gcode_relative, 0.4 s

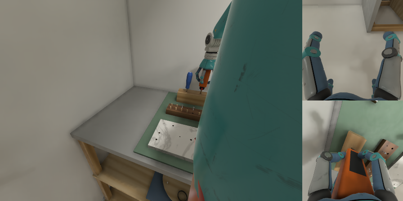R 183 -780 164, 2 -1 -100, 20 98 -1, 37, tips 0 -28 121, 26 0 122, 0 23 122, -25 0 122. L 417 68 113, 70 -72 2, -49 -50 -71, 126, tips 0 86 115, 86 0 115, 0 -86 115, -86 0 115. Base. Head -59 30. Camera 122 -78 399, 44 -74 -50, -86 -51 0

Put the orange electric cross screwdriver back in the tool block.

T1 G91 G1 X0.0 Y-0.2 Z-3.2 A0.0 B0.0 C0.0 S23.1
